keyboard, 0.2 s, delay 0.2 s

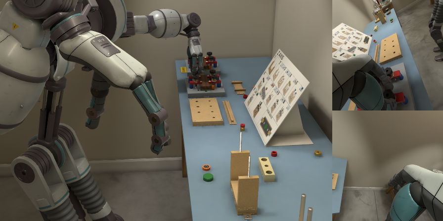R -80 345 672, 1 100 0, 85 -1 -53, 119, tips 21 -14 152, 30 130 154, 6 130 155. L 120 805 2200, -1 100 -1, -30 0 95, 21, tips 24 -34 153, 33 -76 155, 9 -76 154. Base. Camera 1696, -1 42 91, 100 3 0

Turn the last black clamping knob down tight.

L> d1 s1 q2 l1 x15
